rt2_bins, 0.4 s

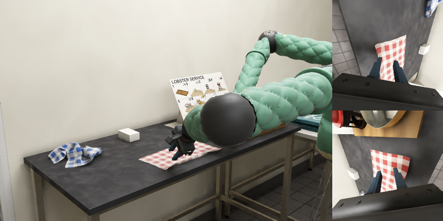R 596 221 62, 59 11 -80, -77 -24 -60, 32. L 562 484 63, 64 -6 -76, 73 -25 64, 32. Base. Camera -408 1362 583, 73 -63 -25, -66 -75 -1

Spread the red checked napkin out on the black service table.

0 160 141 138 118 154 179 162 136 116 139 151 145 83 163 128 128 128
